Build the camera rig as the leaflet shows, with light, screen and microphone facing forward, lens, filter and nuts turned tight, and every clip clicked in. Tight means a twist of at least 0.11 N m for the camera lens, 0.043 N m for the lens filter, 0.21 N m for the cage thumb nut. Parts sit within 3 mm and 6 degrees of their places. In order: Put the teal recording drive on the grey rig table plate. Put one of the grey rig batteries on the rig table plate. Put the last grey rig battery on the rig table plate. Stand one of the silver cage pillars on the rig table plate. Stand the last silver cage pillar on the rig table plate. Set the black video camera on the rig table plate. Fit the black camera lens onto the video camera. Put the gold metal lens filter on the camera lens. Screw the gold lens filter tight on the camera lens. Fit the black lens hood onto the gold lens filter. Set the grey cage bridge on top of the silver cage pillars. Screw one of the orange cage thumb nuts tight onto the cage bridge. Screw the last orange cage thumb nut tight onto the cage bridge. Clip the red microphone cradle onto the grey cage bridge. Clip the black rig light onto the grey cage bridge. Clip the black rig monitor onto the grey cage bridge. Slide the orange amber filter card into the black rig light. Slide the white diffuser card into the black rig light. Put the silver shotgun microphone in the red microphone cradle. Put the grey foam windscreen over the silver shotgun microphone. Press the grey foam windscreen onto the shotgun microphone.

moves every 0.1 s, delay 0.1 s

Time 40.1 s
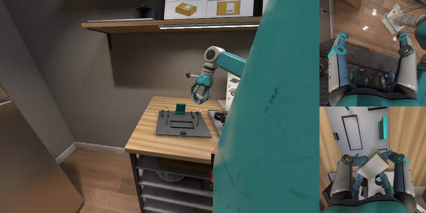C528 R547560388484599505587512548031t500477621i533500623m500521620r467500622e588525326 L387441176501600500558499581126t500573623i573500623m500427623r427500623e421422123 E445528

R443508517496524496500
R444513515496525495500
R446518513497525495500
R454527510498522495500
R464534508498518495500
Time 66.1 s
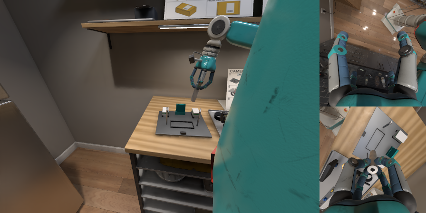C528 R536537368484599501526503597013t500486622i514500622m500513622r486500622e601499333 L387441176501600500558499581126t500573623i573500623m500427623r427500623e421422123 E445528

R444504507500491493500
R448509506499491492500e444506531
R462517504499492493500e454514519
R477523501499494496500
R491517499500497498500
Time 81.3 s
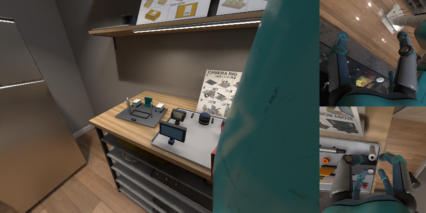C528 R660566347500600500540500408041t500473623i528500623m500528623r473500623e624509284 L387441176501600500558499581126t500573623i573500623m500427623r427500623e421422123 E445528

R498523501t500512495i483500493m500484493r517500493
R499527500t500504499i495500499m500496499r505500499
R500524501t500511496i484500493m500485494r516500493
R500516500t500496502i505500503m500506503r495500503
R500507500t500496502i507500503m500506503r493500503
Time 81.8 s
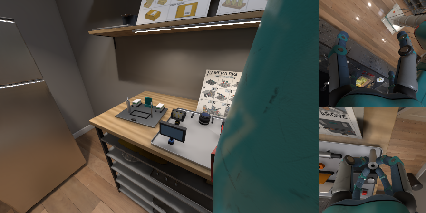C528 R659577347500600500539500408020t500483620i516500619m500516619r485500619e621514286 L387441176501600500558499581126t500573623i573500623m500427623r427500623e421422123 E445528

R500502500i510500504m500509504r490500504
Ri505500502m500504502r495500502
hold
Rt500507500i491500500m500492500r509500500
Rt500511501i487500500m500488500r512500500
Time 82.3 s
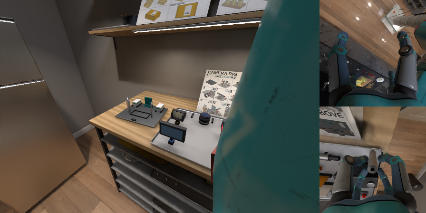C528 R659579347500600501539500408033t500477623i524500624m500524623r476500623e621514286 L387441176501600500558499581126t500573623i573500623m500427623r427500623e421422123 E445528

Rt500504499i494500498m500495498r505500498
Rt500511494i482500491m500482491r518500491
Rt500520487i471500480m500471480r529500480
Rt500526483i465500472m500465473r535500473
Rt500524484i466500473m500467474
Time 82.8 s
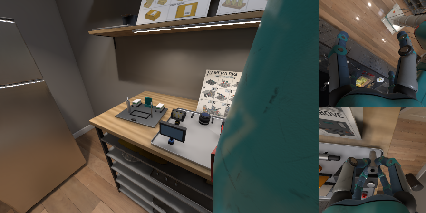C528 R659579347500600501539500408014t500486621i514500622m500514621r486500621e621514286 L387441176501600500558499581126t500573623i573500623m500427623r427500623e421422123 E445528

Rm500467475
hold
hold
R500488500
R498475500500498501500
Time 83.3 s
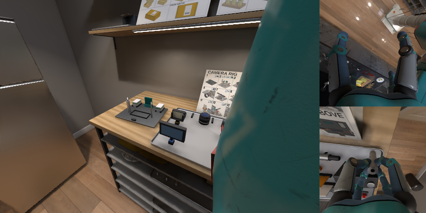C528 R659578347500600500539500408014t500487621i513500622m500514621r486500621e621513286 L387441176501600500558499581126t500573623i573500623m500427623r427500623e421422123 E445528

R490464503501493502500e509486490
R479459507502488502500e509486489
R464463512502483502500e506491492
R450471516502480503500
R442479518502479503500
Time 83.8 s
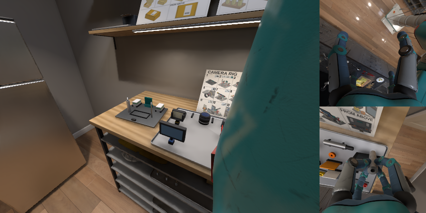C528 R647560351497600503557504418014t500487621i513500622m500514621r486500621e624508282 L387441176501600500558499581126t500573623i573500623m500427623r427500623e421422124 E445528

R439484518503480502500
R439487518502481502500
R438489518502482501500
R437491518502482501500
R436492517501482501500
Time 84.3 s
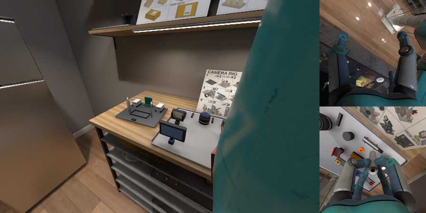C528 R614552361493600506582509444014t500487621i513500622m500514621r486500621e622511289 L387441176501600500558499581126t500573623i573500623m500427623r427500623e421422124 E445528

R436492516501483500500
R436492516502483500500e490498533
R437492516502483500500e493486537
R436493516501482500500e489486541
R437493515501483500500
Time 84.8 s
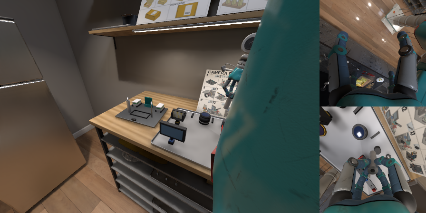C528 R579549371492600506596509474014t500487621i513500622m500514621r486500621e617508308 L387441176501600500558499581126t500573623i573500623m500427623r427500623e421422123 E445528

R436493515501483499500
R437493514501483499500
R437493514500483499500
R437494514500483499500
R438494513500483499500
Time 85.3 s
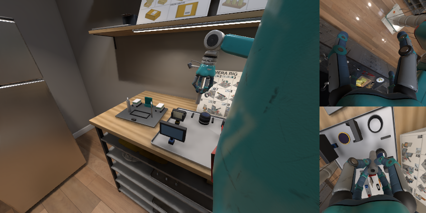C528 R544546379493600504600507507014t500487621i513500622m500514621r486500621e599506332 L387441176501600500558499581126t500573623i573500623m500427623r427500623e421422123 E445528

R438494512500483499500
R438494512500482499500
R438494512500482499500
R438495511500482499500
R440497510500483499500
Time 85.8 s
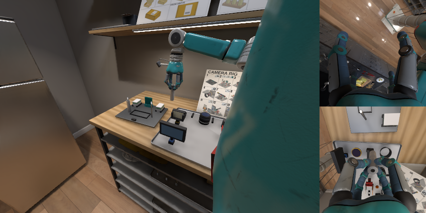C528 R510544386496600501592503539014t500487621i513500622m500514621r486500621e570505348 L387441176501600500558499581126t500573623i573500623m500427623r427500623e421422123 E445528

R444499509500484498500
R457505507500488499500
R471509504500493500500
R487507501
R497501500
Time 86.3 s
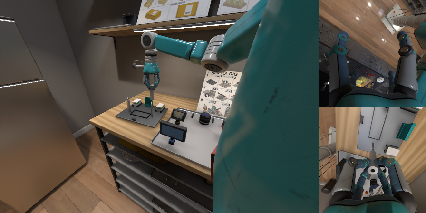C528 R487547389498600500581502558014t500487621i513500622m500514621r486500621e548505351 L387441176501600500558499581126t500573623i573500623m500427623r427500623e422422123 E445528

hold
hold
hold
Ri467500474m500467473
hold
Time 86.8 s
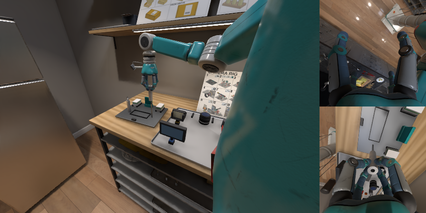C528 R487547390498600500582502558014t500487621i513500622m500514621r486500621e548505351 L387441176501600500558499581126t500573623i573500623m500427623r427500623e421422123 E445528

R502498499
hold
hold
hold
R501500499
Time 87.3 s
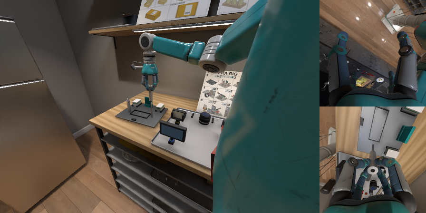C528 R487547390498600500582502558013t500487621i513500622m500514621r486500621e549505351 L387441176501600500558499581126t500573623i573500623m500427623r427500623e421422123 E445528

R502502499
R502503499
R501503499
R500504499501500499500
R500504499
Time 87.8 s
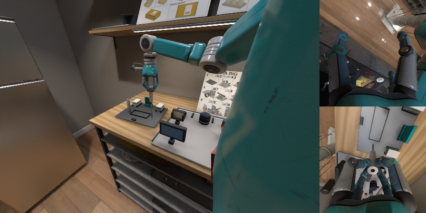C528 R487549389498600500582501558013t500487621i513500622m500514621r486500621e549506351 L387441176501600500558499581126t500573623i573500623m500427623r427500623e421422123 E445528

R500502500500500500500
R501501500
hold
hold
hold
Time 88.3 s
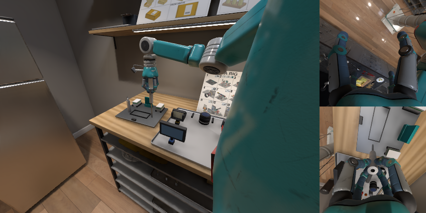C528 R487550389499600500582501558013t500487621i513500622m500514621r486500621e549507350 L387441176501600500558499581126t500573623i573500623m500427623r427500623e421422123 E445528

R501509499
R501522499
R501530500
R502541499m500467475
R502549500
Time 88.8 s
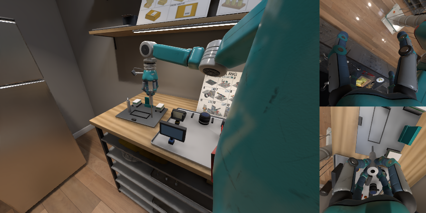C528 R487557390498600501582501558013t500486621i513500621m500513621r486500621e548511350 L387441176501600501558499581126t500573623i573500623m500427623r427500623e421422124 E445528

R501546501
R501529499
R501517498501500501500
R501509499
hold
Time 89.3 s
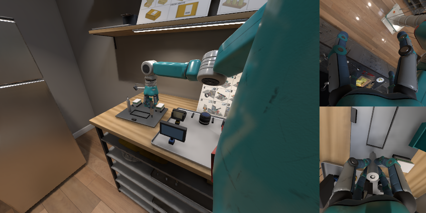C528 R487575390498600501582501558013t500486621i514500622m500514621r486500621e546516346 L387441176501600500558499581126t500573623i573500623m500427623r427500623e421422124 E445528

hold
hold
hold
hold
Rt500513493i481500489m500481489r519500489
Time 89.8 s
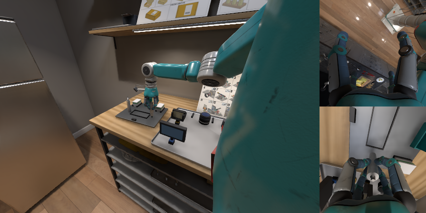C528 R487576389498600501582501558013t500486621i513500622m500513621r486500621e546516345 L387441176501600500558499581126t500573623i573500623m500427623r427500623e421422123 E445528

Rt500501500i499500500m500499500r501500500
Rt500499500i501500500m500501500r499500500
Rt500498500i502500500m500502500r498500500
Rt500497499i503500499m500503499r497500499
Rt500494500i506500500m500506500r495500500
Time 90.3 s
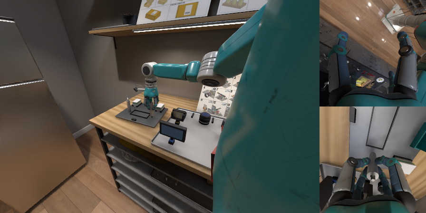C528 R487576389498600500582501558019t500483622i516500622m500516622r484500622e546516345 L387441176501600500558499581126t500573623i573500623m500427623r427500623e421422123 E445528

Rt500494500i506500500m500506500r494500500
Rt500495501i505500501m500505501r495500501
Ri503500501m500503501
Ri502500501m500502501r498500501
R501494500
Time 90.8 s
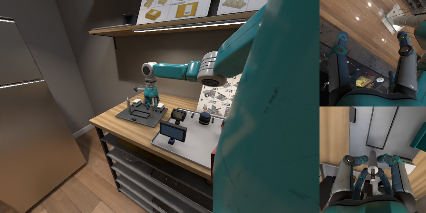C528 R487576389498600500582501558032t500477623i522500623m500522623r478500623e546516345 L387441176501600500558499581126t500573623i573500623m500427623r427500623e421422123 E445528

R501484499
R500476499
R501472500
R502467499t500491500i509500500m500509500r491500500
R504459499t500483500i517500500m500517500r483500500e509483508
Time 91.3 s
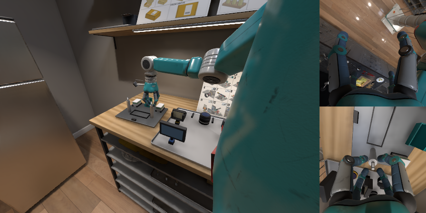C528 R488566389498600501582501558033t500476623i523500623m500523623r477500623e549512348 L387441176501600500558499581126t500573623i573500623m500427623r427500623e421422123 E445528

R512453496t500476500i524500500m500524500r476500500
R525449492500500501500t500476500i526500500m500526500r474500500
R538451488501500502500t500483500e547477504
R548456485501499504500e559470500
R552464483501499505500
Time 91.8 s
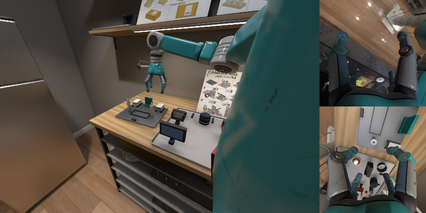C528 R500541386496600502581502558094t500446623i553500624m500553624r447500624e569500350 L387441176501600500558499581126t500573623i573500623m500427623r427500623e421422123 E445528

R554470482501500506500
R553476482501500506500
R552481482502499505500e555493470
R553485482502499505500e548506465
R556488483501500505500e544515460
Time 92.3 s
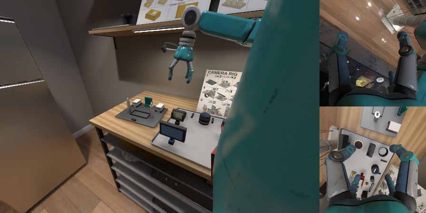C528 R528528376485599506580508559098t500444623i555500623m500555623r444500623e599494336 L387441176501600500558499581126t500573623i573500623m500427623r427500623e421422123 E445528

R559491482501501505500e541518455
R561496481501501505500e542509449
R563499480500501505500e543496444
R564502480500502504500e536498442
R563505480501502503500
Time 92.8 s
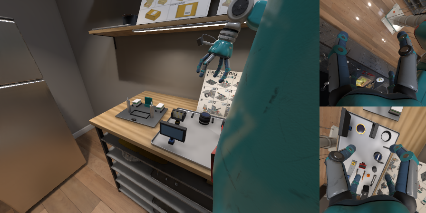C528 R560525366475597509580515558098t500444623i556500623m500555623r444500623e621498308 L387441176501600500558499581126t500573623i573500623m500427623r427500623e421422124 E445528

R562508480500502502500
R561512480499502501500e509515452
R560516480499503500500e505513455
R560520481499504499500e504508458
R559523481498504498500
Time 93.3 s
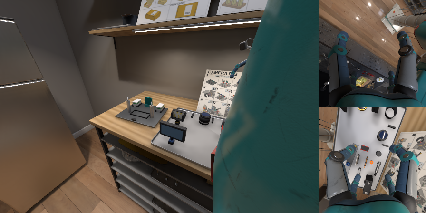C528 R594532354473596510582518554098t500444623i556500623m500555623r444500623e626504281 L387441176501600500558499581126t500573623i573500623m500427623r427500623e421422123 E445528

R557526481498504497500
R555528482498505495500
R553532482497505494500
R552535483497506493500e496508486
R549538484496507491500e492516492
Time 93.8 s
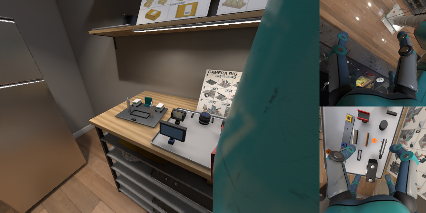C528 R624547344481598507587514547098t500444623i556500623m500556623r444500623e626506268 L387441176501600500558499581126t500573623i573500623m500427623r427500623e421422124 E445528

R543540486495508489500e492516496
R534539489496507489500
R522532492497506491500
R512522495497504493500
R505510498
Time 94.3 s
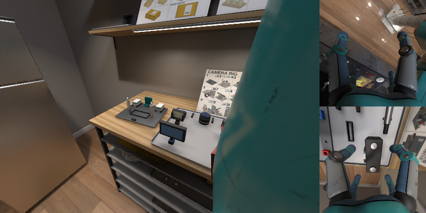C528 R643567337498600501594502534098t500444623i556500623m500556623r444500623e623512268 L387441176501600500558499581126t500573623i573500623m500427623r427500623e421422124 E445528

hold
hold
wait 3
R499499501
hold
hold
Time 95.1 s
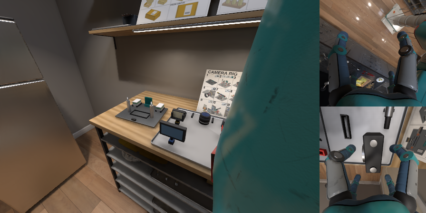C528 R643569337500600500594500534098t500444623i556500623m500556623r444500623e623512268 L387441176501600500558499581126t500573623i573500623m500427623r427500623e421422124 E445528

hold
R500510500500501499500t500505500i496500500m500495500r504500500
R500522501
R500527500i496500500r504500500
R500523500t500508500i489500500m500489500r511500500
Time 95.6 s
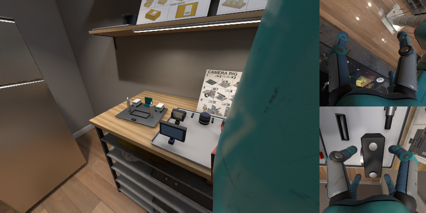C528 R643577337501600500594499533089t500449623i552500623m500551623r448500623e621515269 L387441176501600500558499581126t500573623i573500623m500427623r427500623e421422124 E445528

R500516500t500501500i499500500m500499500r501500500
R500507500t500506500i487500499m500487499r513500499
Rt500497500i504500500m500504500r496500500
Ri504500500r496500500
Rt500501500i500500499m500501500r499500500
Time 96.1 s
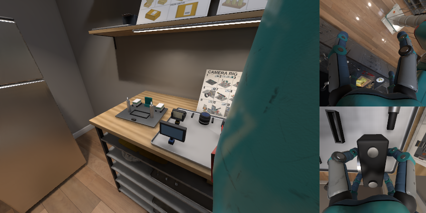C528 R643582337501600500594499533083t500451623i548500624m500547623r452500623e620517270 L387441176501600500558499581126t500573623i573500623m500427623r427500623e421422124 E445528

Rt500512500i500500499m500500499r500500499
Ri501500500m500501500r499500500
Rt500512500m500501500r499500500
Rt500507499i485500499m500485499r515500499
Rt500520493i462500490m500462490r537500490
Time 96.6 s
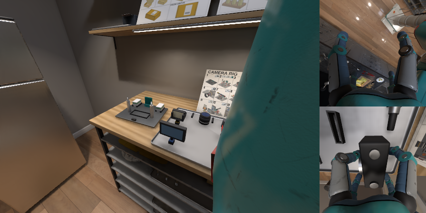C528 R643581337501600500594499533072t500462624i547500623m500548623r453500623e620517270 L387441176501600500558499581126t500573623i573500623m500427623r427500623e421422124 E445528

Rt500532484i447500475m500447475r552500476
Rt500535483i448500473m500447473r554500473
Rt500538482i453500475m500457478r552500474
Rt500536483i454499476m500458479r552499474
Ri454499476r552499474
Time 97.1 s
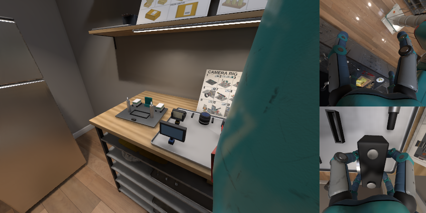C528 R643581337501600500594499533063t500460623i540500622m500537622r456500623e620517270 L387441176501600500558499581126t500573623i573500623m500427623r427500623e421422124 E445528

Ri454498476m499458479r552498474
Rt500536484i454498476m499458479r552498474
R500498500i454497476m499458479r552497474
R500490500i454497476m499458479r552497474
R499480500501500501500i454496476m499458479r552497474
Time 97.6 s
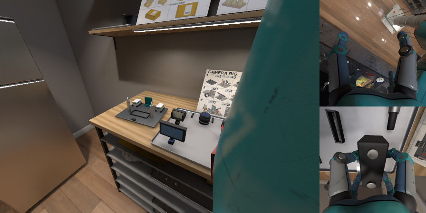C528 R643581337501600500594499533064t500460623i540500622m500537622r456500623e620517269 L387441176501600500558499581126t500573623i573500623m500427623r427500623e421422123 E445528

R495467501503500503500i454496476m498458479r551496474
R489457502505499506500i454496476m498458479r551496474
R477454506509497510500i454495476m498458479r551495474
R467457509511495513500i454495476m498459479r552495473
R465466509509496511500i454495476m498459479r552495473
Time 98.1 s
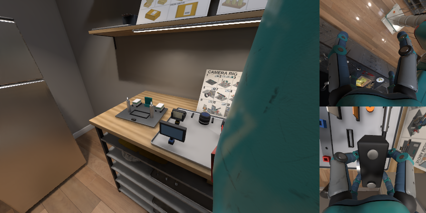C528 R634561340487598512592508538063t500460623i540500622m500537622r456500623e622513264 L387441176501600500558499581126t500573623i573500623m500427623r427500623e421422124 E445528

R470475508505498507500i454494476m498459480r552495473
R483486505502499503500i454494476m498459480r552494473
R494494502501500501500i454494477m498460481r552494473
Ri454494477m498460481r552494473
Ri455493477m497460481r552494473
